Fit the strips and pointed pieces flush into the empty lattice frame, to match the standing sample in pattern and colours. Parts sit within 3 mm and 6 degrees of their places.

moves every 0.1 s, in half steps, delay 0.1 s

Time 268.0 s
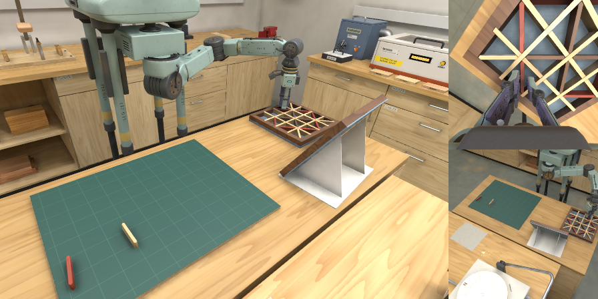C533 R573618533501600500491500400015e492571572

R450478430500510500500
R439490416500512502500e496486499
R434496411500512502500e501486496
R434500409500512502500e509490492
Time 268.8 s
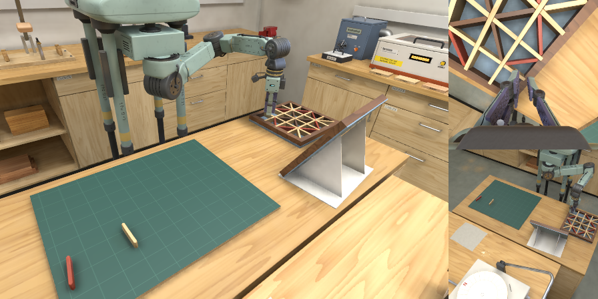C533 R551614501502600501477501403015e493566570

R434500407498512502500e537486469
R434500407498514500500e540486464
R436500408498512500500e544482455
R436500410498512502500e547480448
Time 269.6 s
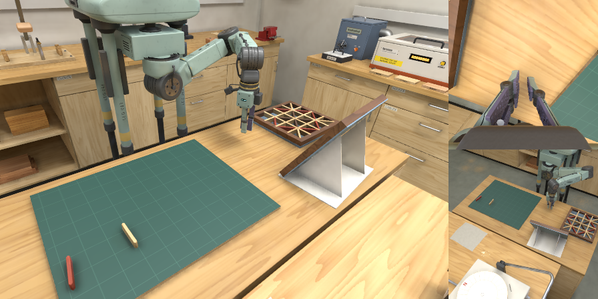C533 R524614462501600501460501409015e511558551

R434502409498512502500e564512407
R436502408498512500500
R436500408498512500500
R435498406498514500500e547514381
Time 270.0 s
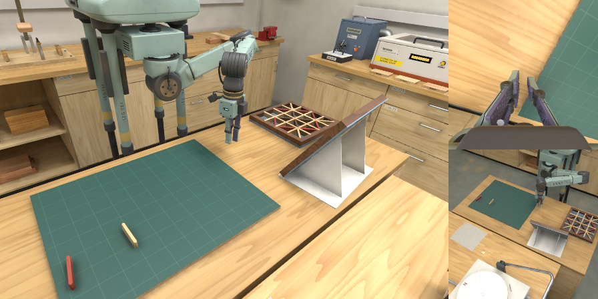C533 R510615443501600501452501412015e523557532

R436500408500514500500e540516378
R436500410500512502500e522500382
R434500411498512500500e506484383
R434500411498512500500e500492384
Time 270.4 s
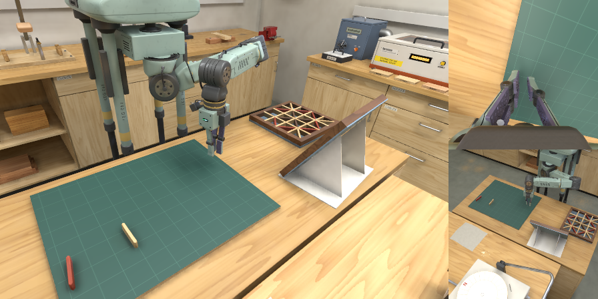C533 R496615423500600501444501417015e531557506

R436500410498512500500e501520378
R438500410498512500500e493526379
R436500410498512500500e480512386
R436500410498512500500e467498392
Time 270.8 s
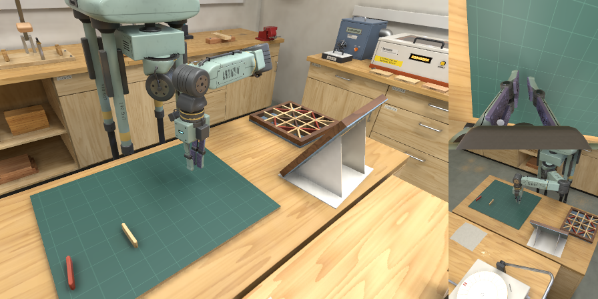C533 R483615404500600501437501423015e531559480

R436500410498512500500e460496398
R436500410498512500500e455498401
R436500410498512500500e449502404
R438500410498512500500e444504409
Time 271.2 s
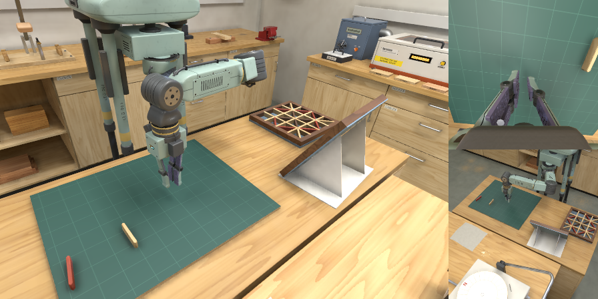C533 R469615385500600501430501429015e523559457

R436498408498512500500e439506412
R438500410498512500500e433508417
R436500408498512500500e426510418
R436500408498512500500e420512423
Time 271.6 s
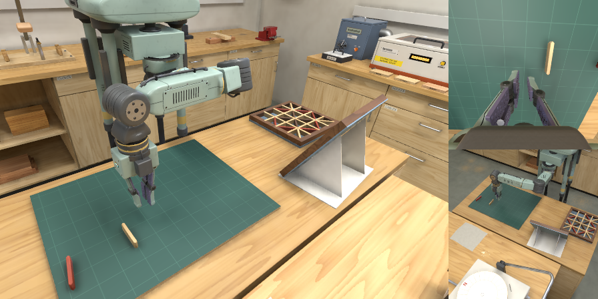C533 R456614366500600501424501435015e510560437

R438498408496512501500e415512428
R438500408496512501500e408512434
R438500410498512500500e399514440
R438504410498512500500e390514444
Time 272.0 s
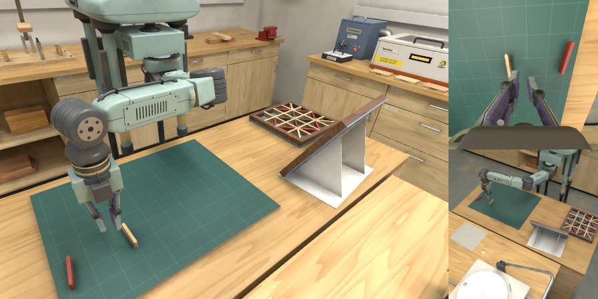C533 R442614347500600501419501442015e491563421

R444508417498512498500e388512456
R460512438496508499500e415512471
R476514460496506499500
R492510479
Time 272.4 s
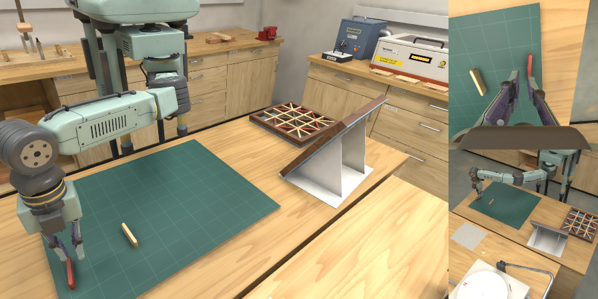C533 R430616330500600502414501448015e468566411

R500504492
hold
hold
hold
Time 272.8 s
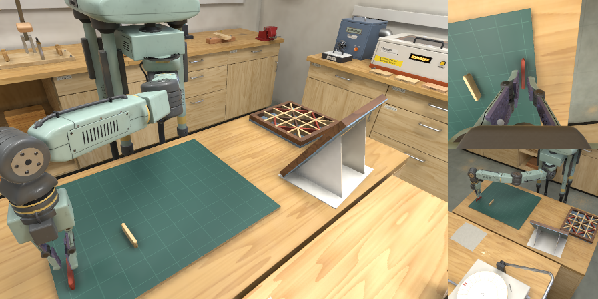C533 R429618328501600501414501449015e465567409

hold
R500514500
R500528500500500502500
R500532500
R502526500
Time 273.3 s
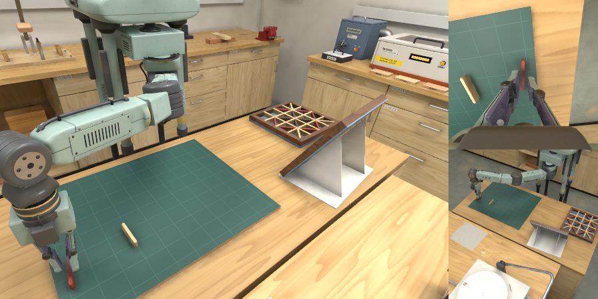C533 R429620328500600500414500450015e466569409

R500516500
hold
hold
R500500500500500500485
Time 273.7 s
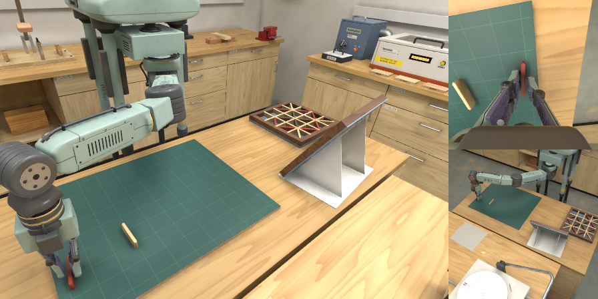C533 R429624328500600501414500450015e467570409

hold
hold
hold
hold
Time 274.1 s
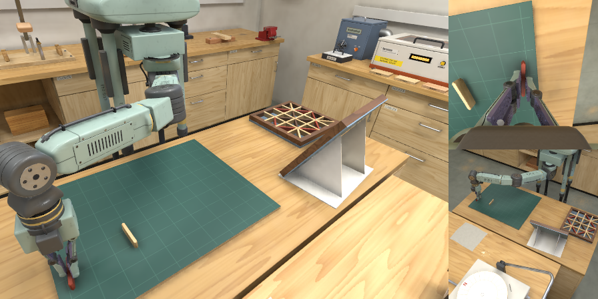C533 R429624328500600501414500450008e467570409

hold
R500496500
R500480500
R503462506
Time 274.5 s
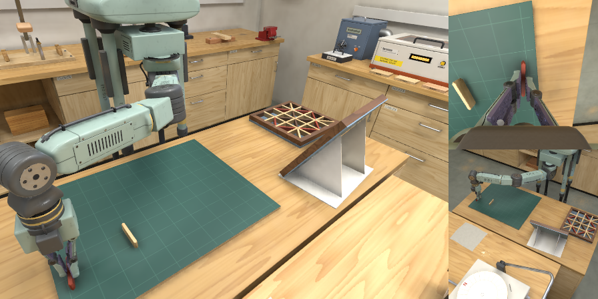C533 R429624328500600501414500449007e467570409

R520452531500502500500e540464519
R541454557500504500500
R558468579500508500500
R562486590502508500500e612476556
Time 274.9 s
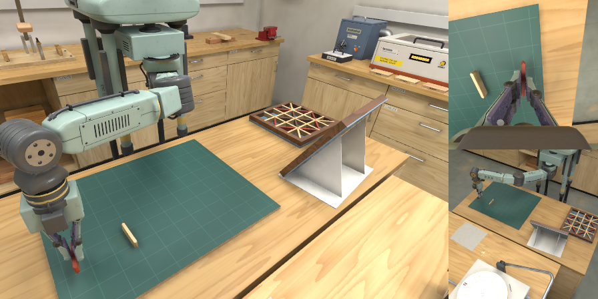C533 R433615334500600499413500451007e475564413

R565498594504508501500e606480563
R567500595502508502500e600486569
R567502595502508502500e591488572
R565500594504508499500
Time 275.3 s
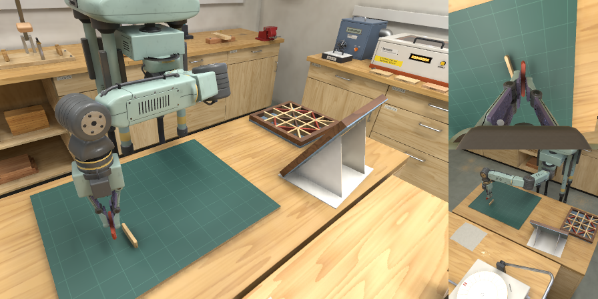C533 R446613353500600499410499456007e498560427

R565500594504510499500
R565500594502510500500e573500584
R565502594502508502500e566496589
R565500594502508502500e561498594
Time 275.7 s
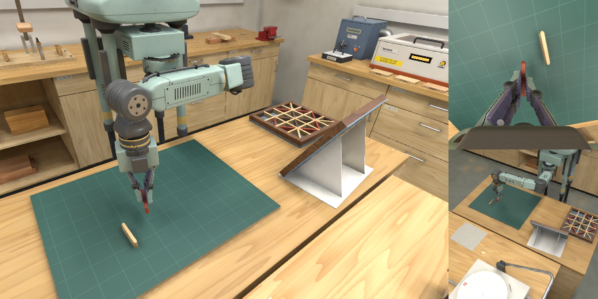C533 R459613372500600499407500462007e515558444

R565500594502508500500e555504596
R565500594502508500500e549508599
R565500596502510500500e544512604
R565502594504510501500e537512607
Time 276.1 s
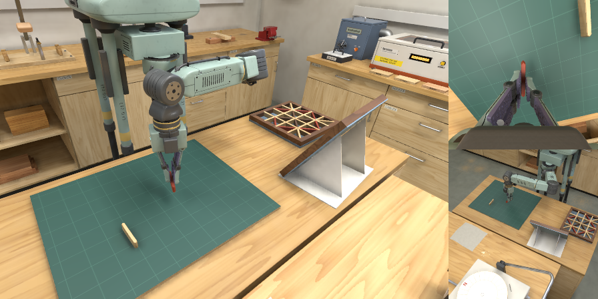C533 R473613392500600499405500467007e527559465

R565502594504508501500
R565500594502508500500
R564500592502508500500
R564500592502508500500e508526617
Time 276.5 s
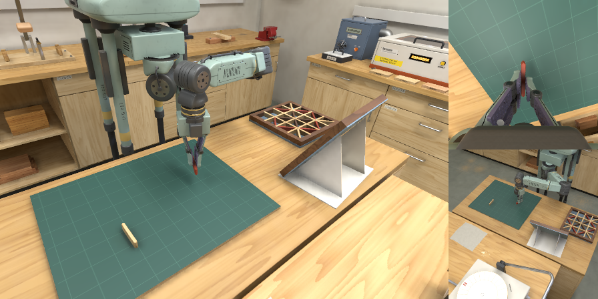C533 R486613412500600500404500474007e533562489

R564502592502508500500e500528618
R565500596502510500500e489522622
R565500596502510500500e474504629
R565500594502508500500e463500625
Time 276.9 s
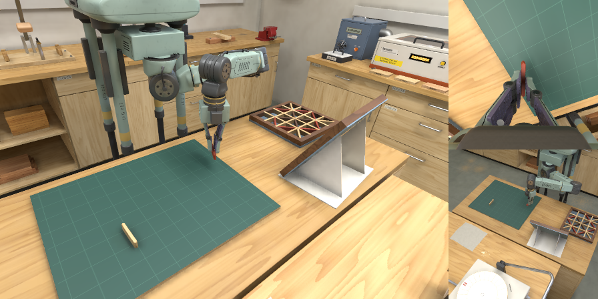C533 R499613432500600500402500480007e533568514

R564500592502508500500e453498619
R564500592502508502500e446498612
R564500592502508500500e437490606
R564500592500508500500e432492594
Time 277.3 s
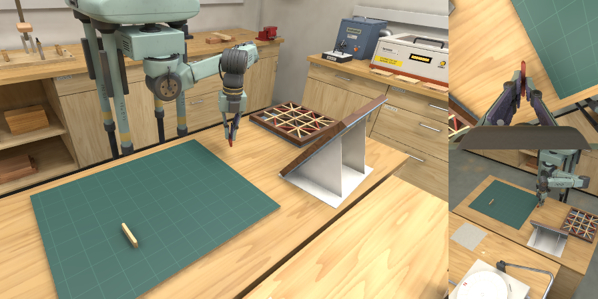C533 R513613452499600500401499486007e523568540

R564500592500508500500e433500586
R562500590502508500500e433492574
R565500594502508498500e435498563
R564500592502508498500e443508554
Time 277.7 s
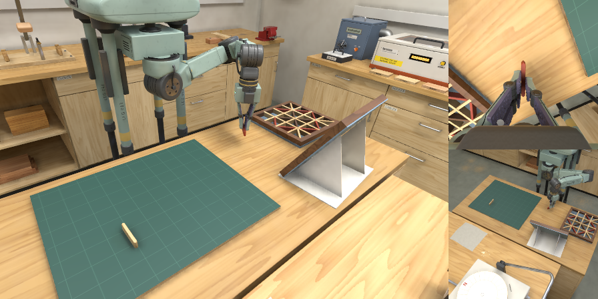C533 R526613471499600500400499492007e508568558

R564500590502508500500e441490546
R565500594502508500500e446488537
R562500592500508500500e457504531
R565500594500510498500e466514525
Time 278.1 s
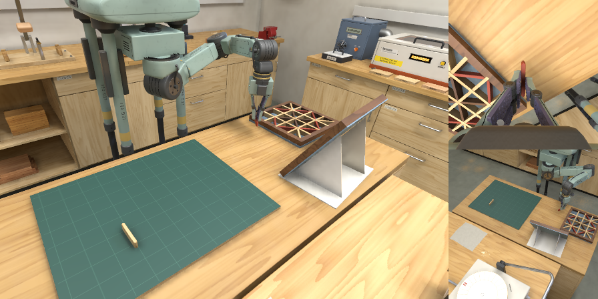C533 R541613493499600500400499499007e494568570

R566500593502510498500e466488517
R564500590502508500500e474482511
R561504586502508500500e483498509
R556510579502506498500e491512508
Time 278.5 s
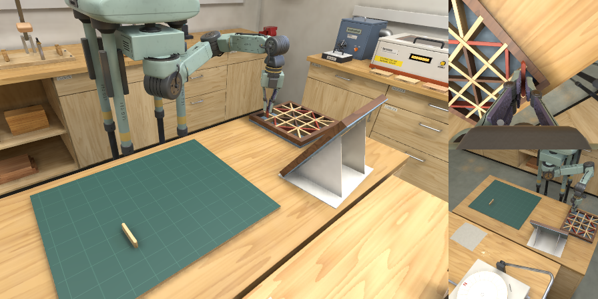C533 R553613511499600500400499504007e489567573

R542516561502504498500e495516507
R527518538502504498500e499514504
R513514516
hold
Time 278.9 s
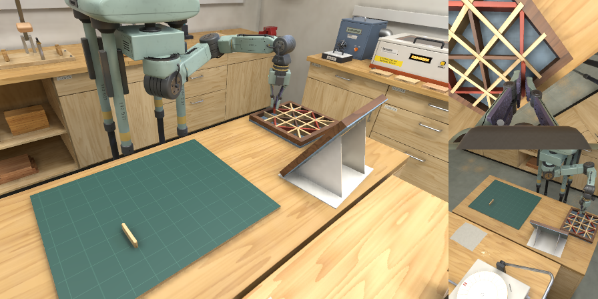C533 R562616524500600500400500508007e488570574

R500500498500500500500
R500500498
hold
R500504500
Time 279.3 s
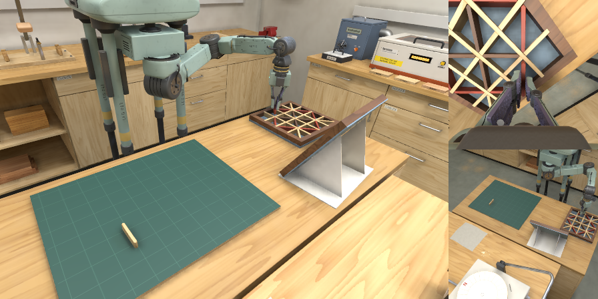C533 R562617525500600500400500509007e488570574

R500508500
R500510500
R500510500
R500510500
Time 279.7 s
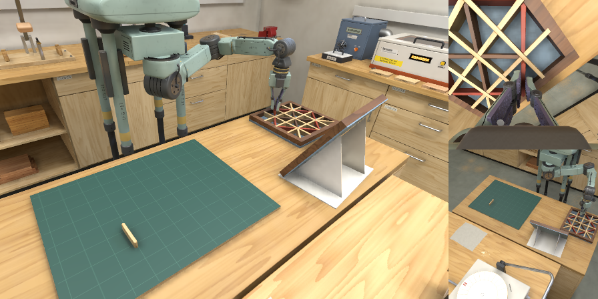C533 R562619524500600500400500509007e488571574

R500510500
R500510500
R498510498
R498510498
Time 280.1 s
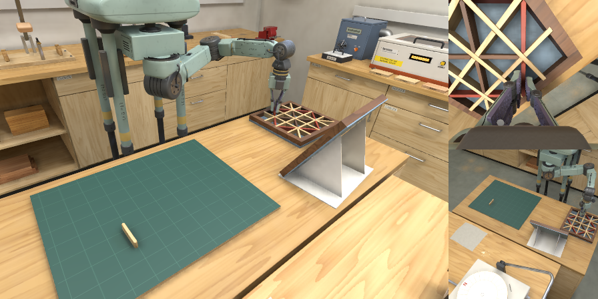C533 R562621525500600500400500509007e488572574

R500510500
R500512500
R500512500
hold
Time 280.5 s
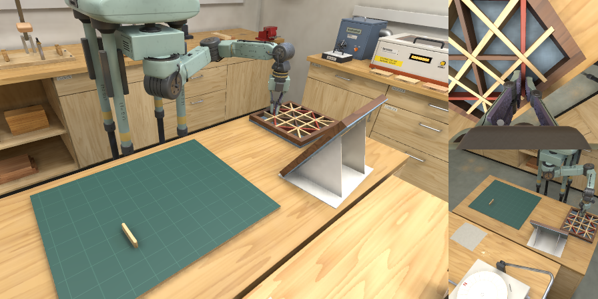C533 R562623525500600500400500509007e488573575

hold
hold
R500500500500500500510
R500500500500500500505
hold
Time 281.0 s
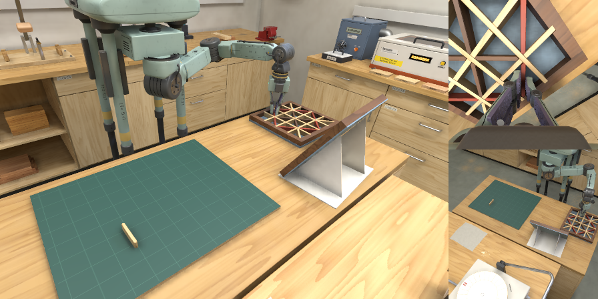C533 R562624524500600500400500509008e488574575

hold
R500498500
R500494500
R500488500
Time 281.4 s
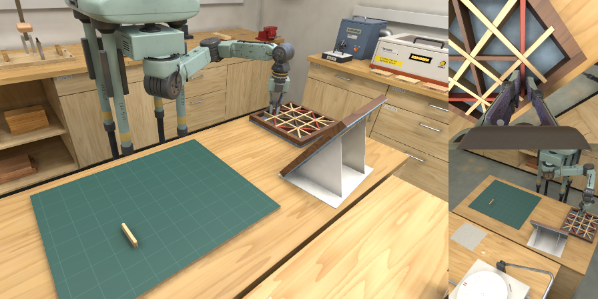C533 R562623525500600500400500509012e488574575

R500484500e498486498
R497478494500498500503e498484498
R491470485e499480496
R477468464500496500500e501482496
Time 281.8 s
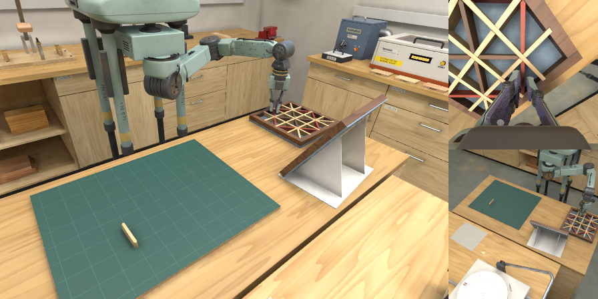C533 R561620524500600500400500508013e488572575

R460474438500492500500e503478493
R448486420500490500500e508478490
R442494409500488500500e514480487
R440498408498486500500e519480482
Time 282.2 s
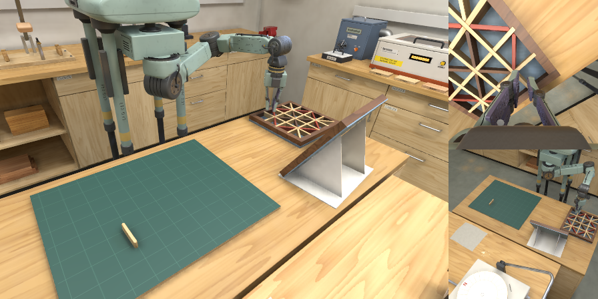C533 R554615513500600501400500503015e488567573

R438500408498486502500e525480479
R437500404498488502500e531476472
R439500406498488500500e534474467
R439500406498488500500e538472462
